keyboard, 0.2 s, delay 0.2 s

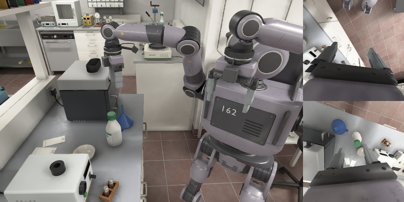R -150 355 751, 0 100 0, 47 0 -88, 58. L 220 290 482, 0 100 0, 79 0 -61, 94. Camera 666, 0 51 86, 100 0 0

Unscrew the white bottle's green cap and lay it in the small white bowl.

R> a10 f34 s10 e7
